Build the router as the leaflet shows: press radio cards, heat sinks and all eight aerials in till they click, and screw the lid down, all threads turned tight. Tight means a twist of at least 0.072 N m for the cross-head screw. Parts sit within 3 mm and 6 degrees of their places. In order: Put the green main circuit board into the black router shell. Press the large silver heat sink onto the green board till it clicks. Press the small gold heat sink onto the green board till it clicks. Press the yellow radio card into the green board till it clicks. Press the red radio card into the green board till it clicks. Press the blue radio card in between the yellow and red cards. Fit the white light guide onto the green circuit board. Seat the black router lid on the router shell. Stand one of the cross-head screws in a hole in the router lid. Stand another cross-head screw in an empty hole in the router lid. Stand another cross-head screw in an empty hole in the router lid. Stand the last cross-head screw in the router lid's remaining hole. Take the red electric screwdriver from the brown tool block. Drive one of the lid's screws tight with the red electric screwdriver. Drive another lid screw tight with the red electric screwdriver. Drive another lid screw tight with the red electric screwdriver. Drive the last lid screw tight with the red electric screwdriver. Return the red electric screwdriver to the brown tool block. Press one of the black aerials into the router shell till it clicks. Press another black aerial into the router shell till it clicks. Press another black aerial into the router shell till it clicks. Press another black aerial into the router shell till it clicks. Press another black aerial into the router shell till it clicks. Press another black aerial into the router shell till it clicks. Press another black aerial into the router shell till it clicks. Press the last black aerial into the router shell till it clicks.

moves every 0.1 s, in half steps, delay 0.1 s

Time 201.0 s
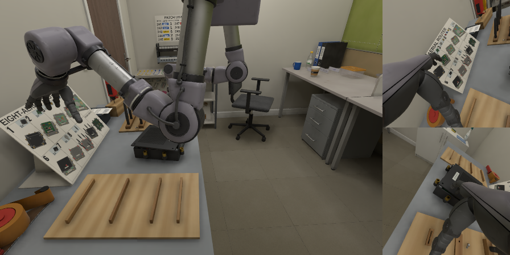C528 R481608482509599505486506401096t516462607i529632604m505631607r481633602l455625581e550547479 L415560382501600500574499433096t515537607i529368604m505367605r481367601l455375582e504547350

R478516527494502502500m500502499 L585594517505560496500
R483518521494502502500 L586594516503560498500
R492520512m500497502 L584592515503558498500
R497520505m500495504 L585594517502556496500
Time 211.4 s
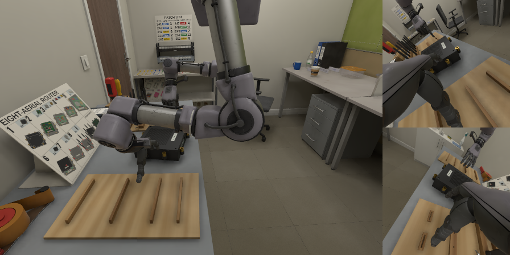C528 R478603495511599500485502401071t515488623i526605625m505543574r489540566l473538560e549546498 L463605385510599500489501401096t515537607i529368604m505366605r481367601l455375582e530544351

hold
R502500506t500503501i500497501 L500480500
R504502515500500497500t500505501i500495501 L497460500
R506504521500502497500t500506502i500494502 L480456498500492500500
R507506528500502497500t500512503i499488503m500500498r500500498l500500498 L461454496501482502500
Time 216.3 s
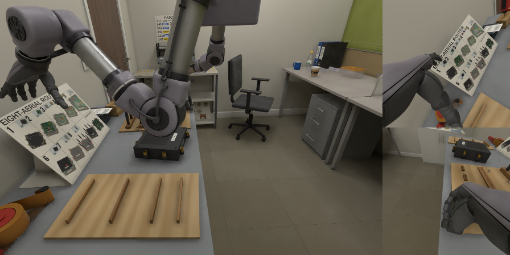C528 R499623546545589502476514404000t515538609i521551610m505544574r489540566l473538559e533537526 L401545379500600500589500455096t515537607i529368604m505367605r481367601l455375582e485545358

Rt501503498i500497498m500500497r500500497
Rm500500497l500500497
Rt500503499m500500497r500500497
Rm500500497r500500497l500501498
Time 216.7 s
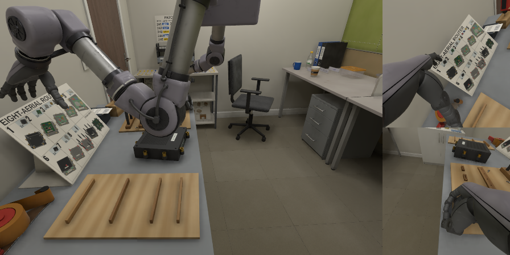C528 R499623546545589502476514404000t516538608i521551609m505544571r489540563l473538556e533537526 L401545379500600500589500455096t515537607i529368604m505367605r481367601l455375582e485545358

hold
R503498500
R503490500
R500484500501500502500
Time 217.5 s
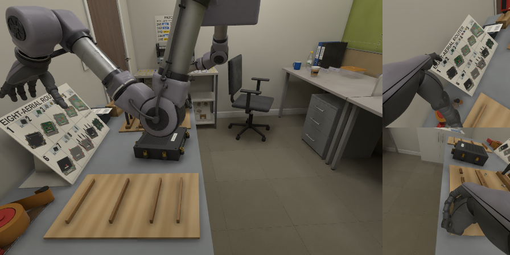C528 R496619545535594503475512404000t515538608i521551609m505544569r489540561l473539555e541534528 L401545379500600500589500455096t515537607i529368604m505367605r481367601l455375582e485545358

R459492448496500569500
R458492431495500578500r500501499
R462492417494500582500
R456494410495500583500
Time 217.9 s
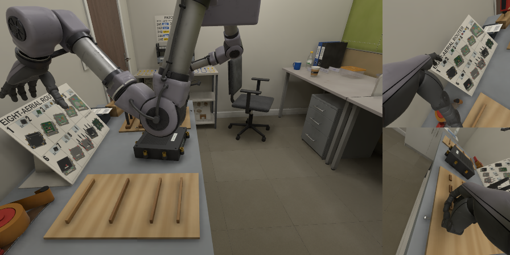C528 R485617530480598500473495404000t515539608i521550609m505544569r488541560l473539555e561527530 L401545379500600500589500455096t515537607i529368604m505367605r481367601l455375582e485545358

R452496411495502578500
R449500426496502562500
R452506449498500545500
R464510470498500530500
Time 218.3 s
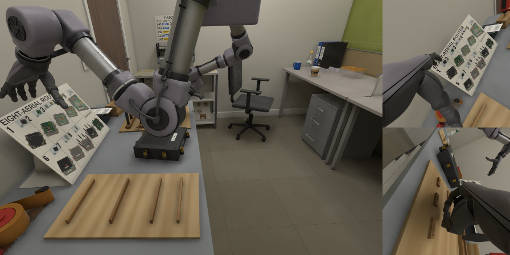C528 R473617514438579498479481404000t515539608i521550609m505544569r488541560l473538555e565531522 L401545379500600500589500455096t515537607i529368604m505367605r481367601l455375582e485545358

R484514487498500514500
R496512495
hold
R500502500
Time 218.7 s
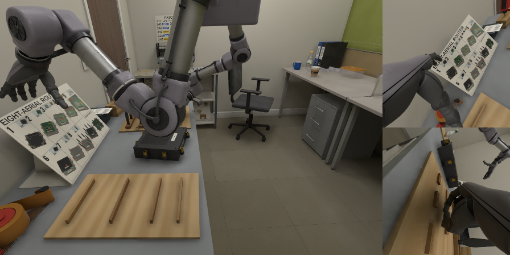C528 R470619513433575498480479404000t515539608i521550609m505544569r488541560l473539555e563533519 L401545379500600500589500455096t515537607i529368604m505367605r481367601l455375582e485545359

hold
hold
R501490502
R502480506500500497500
R509478518500500487500t501500500i500501500m500500501r500499502l500500501
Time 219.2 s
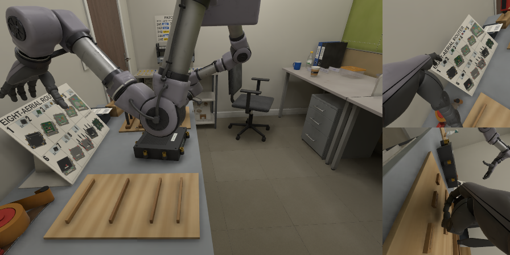C528 R471617513434575498480480404000t515539608i521550609m505544569r488541560l473539555e565532521 L401545379500600500589500455096t515537607i529368604m505367605r481367601l455375582e485545358

R518480532501500476500i500503500m500500504r500499504l500499503
R534480555503500462500t500496501i501508501m500500505r500499505l500499504
R547482572503500449500t500499501i500504501m500500504r500500504
R556486583503500439500t500496500i501505500
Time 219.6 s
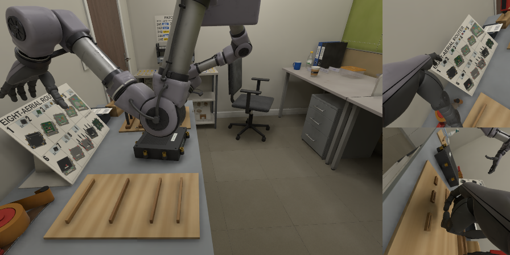C528 R479613524457590499475487404000t516537608i522556610m505543573r489540565l473538559e566525530 L401545379500600500589500455096t515537607i529368604m505367605r481367601l455375582e485545358

R559490584502500435500t500494500i501506500m500500501r500500501
R557496578503500436500
R553498570502500442500
R538500551500500459500
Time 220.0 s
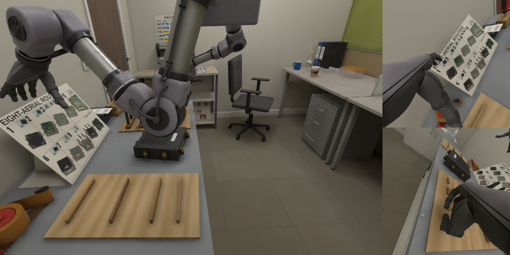C528 R493612541502600500472501404006t516532608i522562610m505543574r489540566l473538559e558522538 L401545379500600500589500455096t515537607i529368604m505367605r481367601l455375582e485545358

R526500536500500474500
R512500516500500487500
R502500503
hold
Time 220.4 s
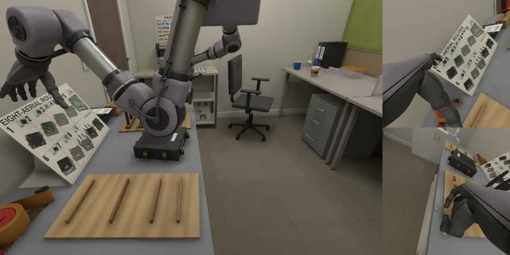C528 R497612546514599500472504404007t515531608i522562610m505543574r489540566l473538559e555523538 L401545379500600500589500455096t515537607i529368604m505367605r481367601l455375582e485545358

hold
R504514489500494503500
R510526477499490506500
R514532469499490506500
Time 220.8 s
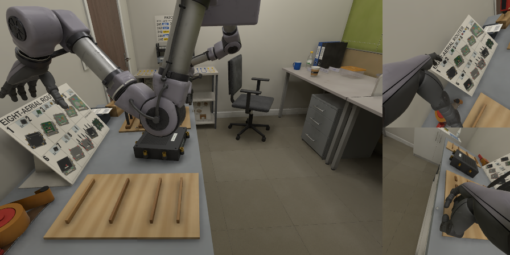C528 R498615544512599501476503403007t515531608i522562610m505543574r489540566l473538559e555525536 L401545379500600500589500455096t515537607i529368604m505367605r481367601l455375582e485545358

R513532472502488506500
R508528478501490504500
R503524488500496503500
R500520497
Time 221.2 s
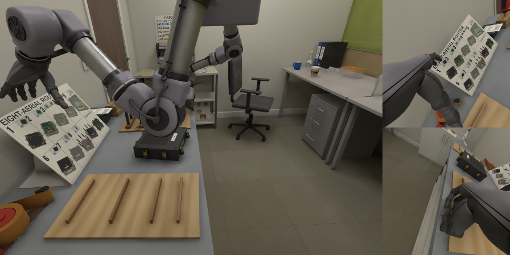C528 R499621539509600502482503402007t515531608i522562610m505543574r489540566l473538559e555529531 L401545379500600500589500455096t515537607i529368604m505367605r481367601l455375582e485545358

R500516497
hold
R500502500
hold
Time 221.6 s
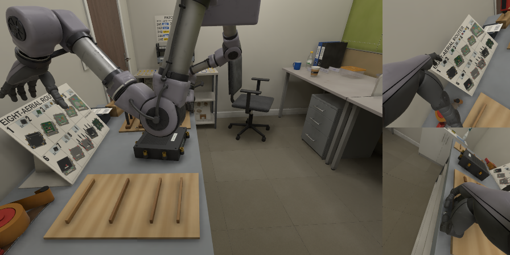C528 R500623539509600502482503402007t515531608i522562610m505543574r489540566l473538559e554530529 L401545379500600500589500455096t515537607i529368604m505367605r481367601l455375582e485545358

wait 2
R500502500
hold
R500502500
R500502500t500504500i500498500
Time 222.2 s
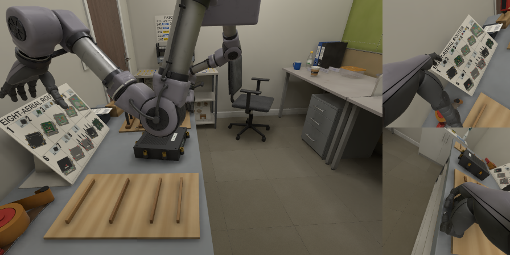C528 R500624539509600502482503402007t515531608i522562610m505543574r489540566l473538559e554531529 L401545379500600500589500455096t515537607i529368604m505367605r481367601l455375582e485545358

Rt500507500i500495500
hold
Ri500495500
Rt500502500i500495500
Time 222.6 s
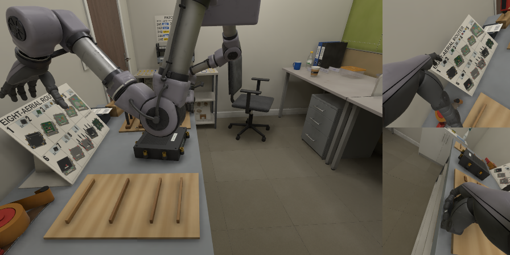C528 R500624539509600502482503402000t515538608i522557610m505543574r489540566l473538559e554531529 L401545379500600500589500455096t515537607i529368604m505367605r481367601l455375582e485545358

Rt500502500i500497500
Rt500499499i500498499
Rt501502497i500497497m500500497r500500497l500500498
R500502500
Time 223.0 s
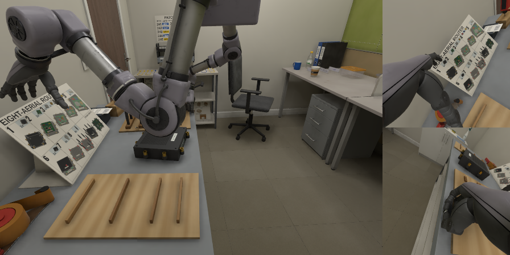C528 R500624539509600502482503402000t515537608i522555609m505543574r489540566l473538559e554531529 L401545379500600500589500455096t515537607i529368604m505367605r481367601l455375582e485545358

R500502500t501505498i500496498m500500497r500500497l500500497
Rm500500497r500500497
Rm500500497r500500497l500500498
Rt501504499m500500497r500500497l500500498
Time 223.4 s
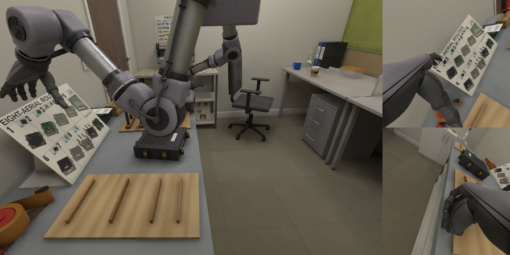C528 R500624539509600502482503402000t515537608i522555609m505544569r489540561l473538556e554531529 L401545379500600500589500455096t515537607i529368604m505367605r481367601l455375582e485545358

Rm500500497r500500497l500500498
hold
Rm500500497r500501498l500501498
R499502498
R496500498
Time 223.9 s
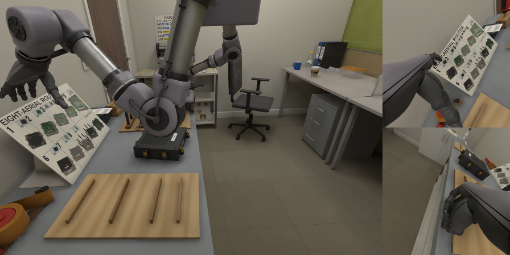C528 R499624539509600502482503402000t515537608i522555609m505544566r488541558l473538553e554531529 L401545379500600500589500455096t515537607i529368604m505367605r481367601l455375582e485545358

R492496499
R489492499m500501500r500501500l500501499
R487488500
R486484501
